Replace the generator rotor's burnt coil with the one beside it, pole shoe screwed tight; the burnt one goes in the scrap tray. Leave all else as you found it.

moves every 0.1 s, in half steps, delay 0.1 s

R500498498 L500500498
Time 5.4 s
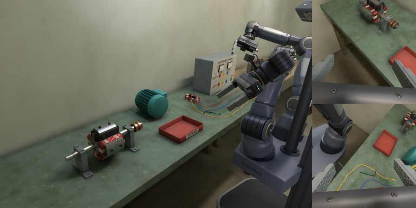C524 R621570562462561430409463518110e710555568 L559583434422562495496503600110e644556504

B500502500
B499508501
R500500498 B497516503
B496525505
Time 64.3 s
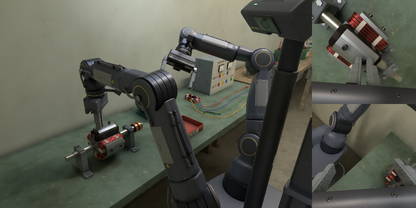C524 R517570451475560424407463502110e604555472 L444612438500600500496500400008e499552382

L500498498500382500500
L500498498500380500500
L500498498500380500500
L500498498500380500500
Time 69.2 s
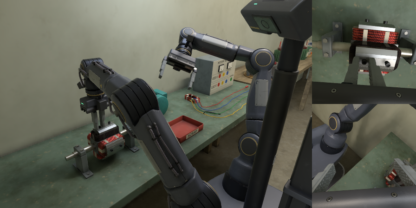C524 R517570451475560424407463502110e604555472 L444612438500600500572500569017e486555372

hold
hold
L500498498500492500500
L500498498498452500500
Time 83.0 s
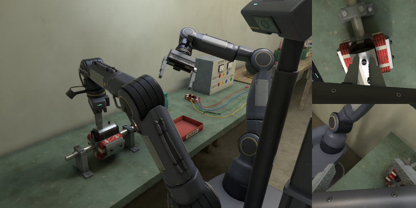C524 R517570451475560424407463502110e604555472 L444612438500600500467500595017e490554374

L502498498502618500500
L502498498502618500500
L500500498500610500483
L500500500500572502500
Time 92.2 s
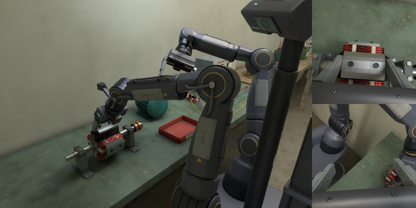C524 R517570451475560424407463502110e604555472 L447612443458580543571500570080e538547381

hold
L502492498
hold
hold
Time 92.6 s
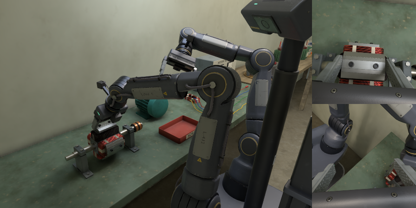C524 R517570451475560424407463502110e604555472 L447611443458580543571500570080e539547381

hold
L501480496
R498500498500500500475 L501462494
R487506496500506498500 L498448486
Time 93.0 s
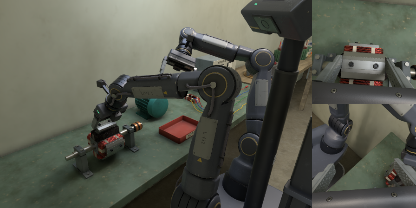C524 R517570451475560424407463502110e604555472 L447609443458580543571500570080e539547381

R469514493501512494500 L494450475
R445526489502520488500 L489458460500490502500e514504498
R425536487501526484500 L484470451502480502500e529510521
R413540485501532484500 L482480440502470500500e536516540
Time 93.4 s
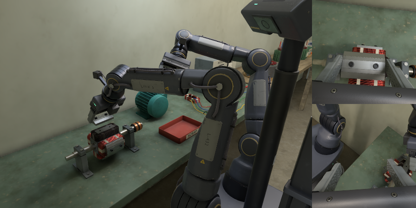C524 R509574450471563428406469511085e601555474 L445600437455580541568500573080e541547379

R409540485503534484500 L479486432500466500500e532522552
R409542485503534482500 L477490421500464500500e525522547
R411542487501534482500 L473494416500464500500e512516535
R411542487501534484500 L472496410500464500500e504510527
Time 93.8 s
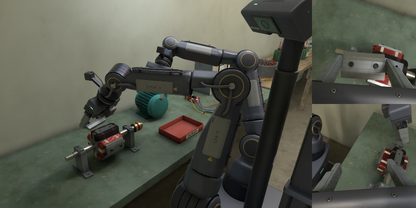C524 R490583447464568436407481532085e590557475 L440598423447579530549500587080e548551387

R409544485503534484500 L473498408500462500500e500514538
R411542485503534484500 L473496408500462502500e493520552
R413542487503534484500 L475496409500464502500
R415540490501534484500 L475496409500464500500
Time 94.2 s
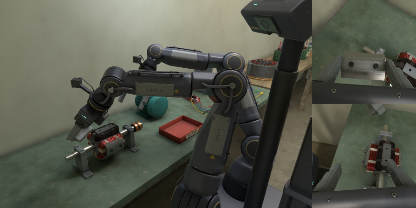C524 R471592444458573446416492553085e576559474 L434597404441579515523500597080e548554395

R415540488501532484500 L475496409500464500500
R419540486502526486500 L474496411500464500500e460516546
R425538485502518490500 L477496409500462500500e453518549
R443528490 L476496411500464500500
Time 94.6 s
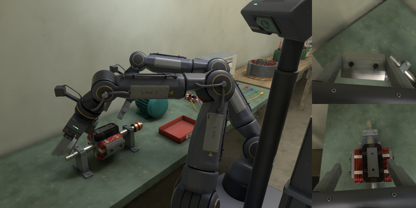C524 R454601441457579456428500569085e559563468 L429597385439580499498499600080e542556402

R461518493 L478494415500466502500
R481508495 L485494433500472502500e453512525
L491496456500482500500e461518530
L498496477500492500500
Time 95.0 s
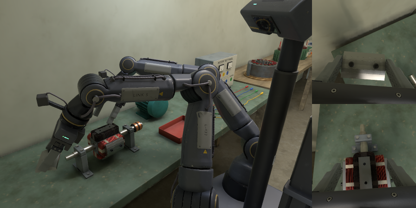C524 R446605440457579456429500571085e550568465 L424597370441579486476499597080e532558408

hold
hold
hold
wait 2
R504496501
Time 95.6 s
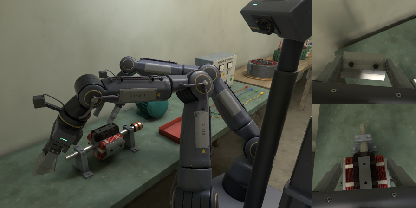C524 R446605440457579456429500571085e550568465 L424597368441580485474499596080e529560410

L504496503
hold
R504498499
hold
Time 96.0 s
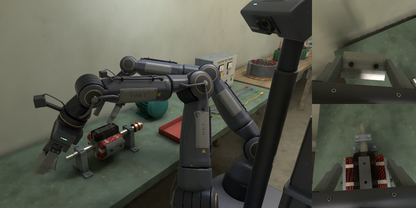C524 R447605440457579456429500571085e550568465 L424597368441580485474499596080e529560410

hold
R502510500
R504526501
R504542501
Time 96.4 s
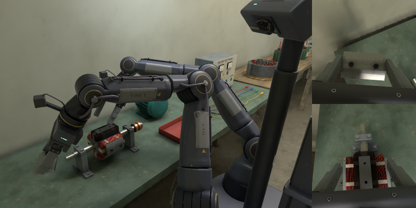C524 R447606440457579456429500571085e550568465 L424597368441580485474499596080e529560410

R504548501
R504546501
R504538501
R502528498
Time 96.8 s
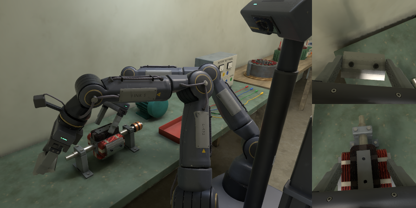C524 R447616440457579456429500571085e551569467 L424597368441580485474499596080e529560410

R502524498
R502514500
hold
hold
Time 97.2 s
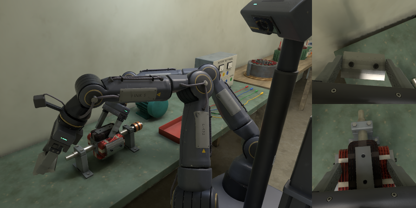C524 R447620440457579456429500571085e551569468 L424597368441580485474499596080e529560410

R502498498502500500460
R502498498502500500460
R502498498500500500460
R502498500500500500460
R502498500500500500460
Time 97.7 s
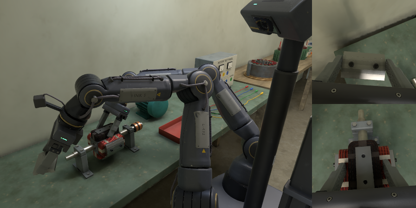C524 R447620440457579457429500571061e551569468 L424597368441580485474499596080e529560410

R504498501500500500490
R502498500500500500490
R502498500500500500490
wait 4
R502484498
R502470498
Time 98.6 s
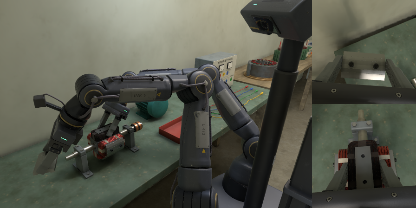C524 R447620440457579457429500571055e551569468 L424597368441580485474499596080e529560410

R502456498
R504450499
R504442501
R504434501
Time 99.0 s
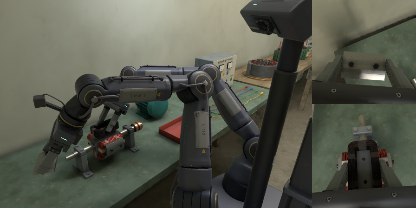C524 R447613440457579457429500571055e551568466 L424597368441580485474499596080e529560410

R504424501
R502420498
R502432498
R502454498500500502500
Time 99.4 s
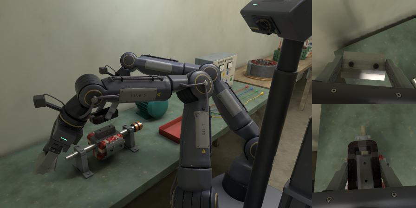C524 R447599441457579457429500571055e550567463 L424597368441580485474499596080e529560410

R504476501
hold
hold
hold
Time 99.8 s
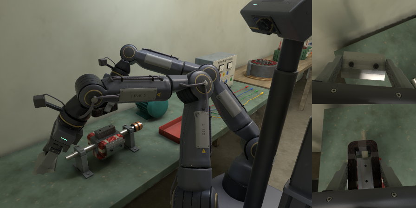C524 R447593440456579457429500571055e549567461 L424597368441580485474499596080e529560410

B500496500
B500484500
B499469501
L507492505498498502500 B499454501
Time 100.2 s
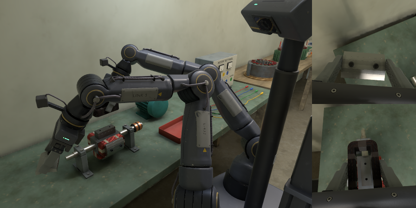C524 R449594442457579457429500571055e550567463 L426598370442580485474499596080e531560412

R508492503 L508494503 B499445501
B499443501
B499447501
B499456501
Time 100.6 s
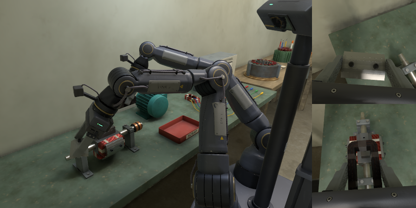C524 R466593458457579457429500571055e565567477 L443597386441579483473500596080e546561427

B499473500
B500488500
hold
R499498496
